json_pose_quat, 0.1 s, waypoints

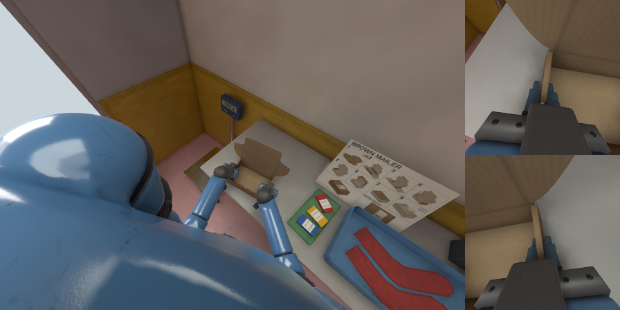R 498 35 27, 60 -1 -80, -1 -100 0, 13. L 500 261 33, 62 2 -78, -2 -100 -4, 15. Base. Camera 88 36 857, 49 29 -82, 51 -86 0
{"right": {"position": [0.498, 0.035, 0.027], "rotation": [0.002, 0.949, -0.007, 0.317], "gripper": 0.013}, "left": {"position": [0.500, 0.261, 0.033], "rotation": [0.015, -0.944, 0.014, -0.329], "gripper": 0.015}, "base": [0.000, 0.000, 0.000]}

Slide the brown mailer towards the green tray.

{"right": {"position": [0.499, 0.035, 0.025], "rotation": [0.001, 0.945, -0.002, 0.327], "gripper": 0.007}, "left": {"position": [0.500, 0.261, 0.016], "rotation": [0.028, -0.945, 0.017, -0.325], "gripper": 0.000}}
